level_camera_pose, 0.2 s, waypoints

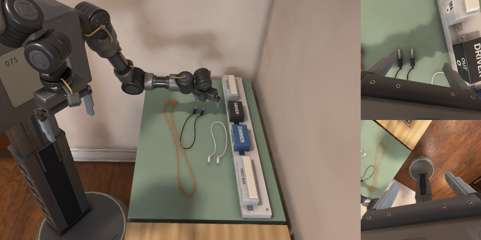R -264 559 570, 0 100 0, -63 0 -78, 110. L 156 1025 1211, 19 92 33, 88 -1 -48, 110. Base. Camera 1107, 1 69 72, 100 -2 0
R434640393500600500437500422110 L539756553519592533588499452110 B500500500

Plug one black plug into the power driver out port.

L535756553512595530593500464110
